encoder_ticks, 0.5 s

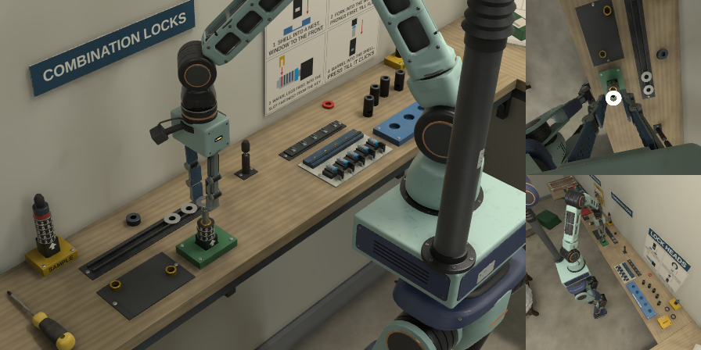R joints -19 25 23 113 -14 45 -40, 375 270 138, 0 -1 -100, 100 0 0, 33. Torso joints 418. Base. Camera -614 1102 1154, 56 -57 -60, -71 -71 0
1835,2332,2315,3338,1885,2555,1597,33,418,0,0,2048

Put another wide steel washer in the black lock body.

1821,2364,2302,3346,1865,2518,1614,29,418,0,0,2048
